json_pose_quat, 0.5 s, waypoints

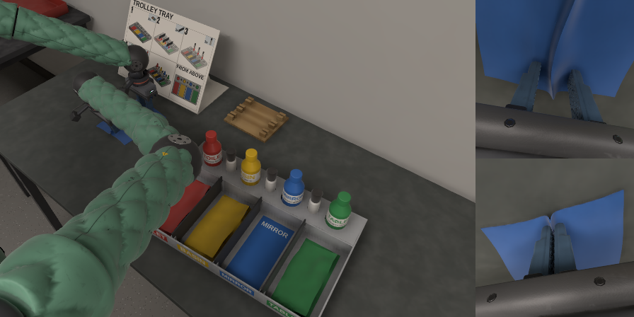R 667 448 15, 18 0 -98, 4 100 0, 3. L 808 440 15, -1 0 -100, 4 100 0, 33. Base. Camera 186 -472 922, 52 41 -75, 62 -79 0
{"right": {"position": [0.667, 0.448, 0.015], "rotation": [0.090, 0.021, 0.996, 0.000], "gripper": 0.003}, "left": {"position": [0.808, 0.440, 0.015], "rotation": [0.003, -0.020, -1.000, 0.002], "gripper": 0.033}, "base": [0.000, 0.000, 0.000]}

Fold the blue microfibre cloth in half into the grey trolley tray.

{"right": {"position": [0.667, 0.448, 0.013], "rotation": [0.089, 0.020, 0.996, -0.001], "gripper": 0.005}, "left": {"rotation": [0.002, -0.019, -1.000, -0.002], "gripper": 0.024}}
